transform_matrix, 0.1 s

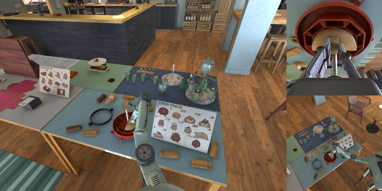R 536 681 120, -19 33 -93, -87 -49 0, 17. Base. Camera 92 45 952, 51 60 -62, 74 -68 -4
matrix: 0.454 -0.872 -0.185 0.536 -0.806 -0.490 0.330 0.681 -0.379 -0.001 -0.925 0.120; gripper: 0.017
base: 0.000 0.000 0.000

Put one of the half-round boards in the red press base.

matrix: 0.453 -0.872 -0.185 0.536 -0.806 -0.490 0.333 0.680 -0.381 -0.002 -0.924 0.113; gripper: 0.000
